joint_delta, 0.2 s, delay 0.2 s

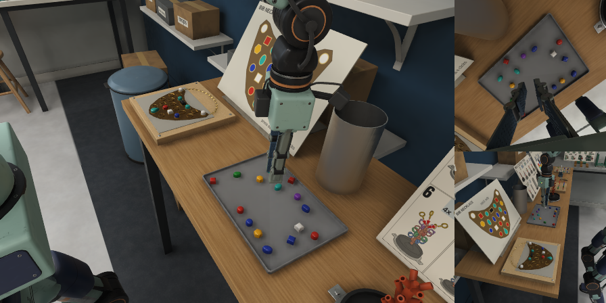R joints -8 35 -22 110 21 39 3, 486 -78 96, 0 1 -100, -51 -86 -1, 20. Torso joints 400. Base. Camera 163 -380 489, 44 64 -63, 83 -56 2

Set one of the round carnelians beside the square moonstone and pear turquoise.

R539541466465545512585500 B500500500
